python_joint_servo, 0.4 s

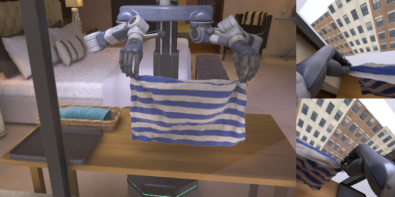R joints 15 89 -70 72 37 -73 54, 693 -47 336, 34 0 -94, 94 0 34, 0, tips 15 40 124, 23 50 126, 2 48 126, -12 47 122, -28 49 109. L joints 46 86 -67 75 41 -71 57, 691 338 336, 35 0 -94, -83 -48 -30, 0, tips 14 -40 124, 23 -48 125, 4 -50 126, -13 -47 121, -28 -49 109. Torso joints 569. Base. Camera 1648 150 617, -92 -14 -36, -15 99 -1
right.servo_j([0.269, 1.551, -1.227, 1.252, 0.638, -1.273, 0.944])
right.gripper.move(0.000)
right.move_thumb(0.015, 0.040, 0.124)
right.move_index(0.023, 0.050, 0.126)
right.move_middle(0.002, 0.048, 0.126)
right.move_ring(-0.012, 0.047, 0.122)
right.move_little(-0.028, 0.049, 0.109)
left.servo_j([0.804, 1.508, -1.163, 1.310, 0.708, -1.242, 1.000])
left.gripper.move(0.000)
left.move_thumb(0.014, -0.040, 0.124)
left.move_index(0.023, -0.048, 0.125)
left.move_middle(0.004, -0.050, 0.126)
left.move_ring(-0.013, -0.047, 0.121)
left.move_little(-0.028, -0.049, 0.109)
torso.move(0.569)
base.move(0.000, 0.000, 0.000)

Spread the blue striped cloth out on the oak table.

right.move_thumb(0.019, 0.068, 0.110)
right.move_index(0.019, 0.031, 0.117)
right.move_middle(0.005, 0.040, 0.121)
left.move_thumb(0.018, -0.069, 0.110)
left.move_index(0.019, -0.033, 0.117)
left.move_middle(0.005, -0.041, 0.121)
left.move_little(-0.027, -0.049, 0.109)
